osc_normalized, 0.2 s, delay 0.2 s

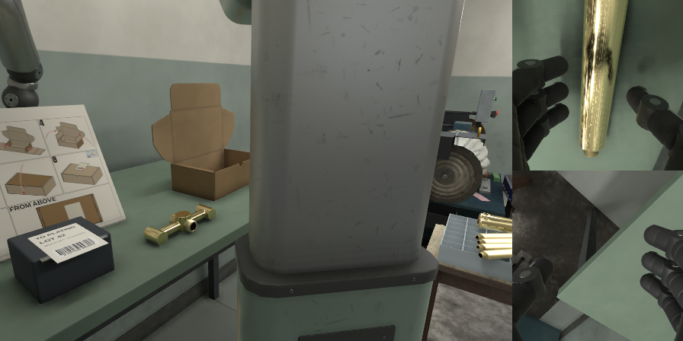R 455 -226 164, 0 0 -100, -2 100 0, 75, tips 0 -47 145, 23 45 147, 0 45 146, -23 45 146. L 470 602 40, -1 -1 -100, 70 72 -2, 49, tips 0 34 145, 23 -32 147, 0 -32 146, -23 -32 146. Base. Camera -444 156 336, 95 -17 -28, -17 -99 2

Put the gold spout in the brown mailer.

[0.000, 0.000, 0.000, 0.000, 0.000, 0.000, -0.17, 0.000, 0.000, 0.000, 0.000, 0.000, 0.000, 0.000, 0.000, 0.000, 0.000, 0.000, 0.000, 0.000, 0.000, -0.060, 0.000, 0.000, 0.000, 0.23, 0.000, 0.000, 0.000, 0.000, 0.000, 0.000, 0.000, 0.000, 0.000, 0.000, 0.000, 0.000, 0.000, 0.000, 0.000]
